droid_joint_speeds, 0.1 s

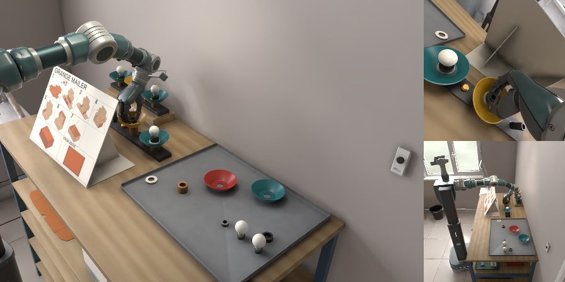R joints 43 100 -102 44 -24 95 17, 95 -680 92, 0 0 -100, 4 100 0, 22, tips 13 27 124, 23 64 125, 6 65 124, -10 40 63, -21 40 56. Torso joints 789. Base. Camera -927 173 787, 51 -68 -52, -79 -62 3

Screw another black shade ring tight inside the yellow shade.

[0.00, 0.09, -0.20, 0.07, 0.47, -0.18, 0.36, 0.92, -0.005, -0.023, 0.024, 0.003, 0.016, 0.010, 0.002, 0.010, 0.009, 0.000, 0.000, -0.013, 0.000, 0.000, 0.000, 0.000, 0.000, 0.000, 0.00]
